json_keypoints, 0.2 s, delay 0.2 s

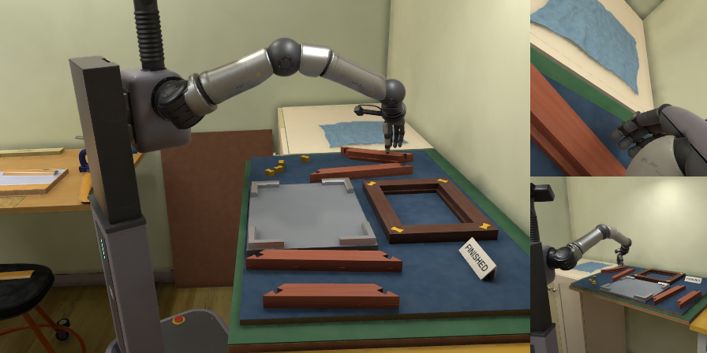R 618 -336 57, 0 0 -100, 81 58 0, 45, tips 13 11 104, 18 68 105, 3 69 105, -10 69 102. Base. Camera -303 -1294 493, 44 82 -37, 87 -48 -4
{"arm": {"points": [618.4, -336.8, 177.2, 591.5, -355.3, 57.2, 644.3, -317.4, 57.1], "thumb": [12.8, 10.9, 104.2], "index": [17.6, 68.3, 105.5], "middle": [3.4, 68.8, 105.2], "ring": [-10.4, 68.9, 102.3]}, "base": [0.0, 0.0, 0.000]}

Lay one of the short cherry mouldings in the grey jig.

{"arm": {"points": [599.2, -305.0, 178.6, 572.2, -323.7, 58.6, 625.2, -285.7, 58.5], "thumb": [12.2, 10.2, 103.8], "index": [17.6, 67.9, 105.2], "middle": [3.4, 68.7, 105.8], "ring": [-10.4, 68.7, 102.3]}, "base": [-0.1, -0.1, 0.000]}
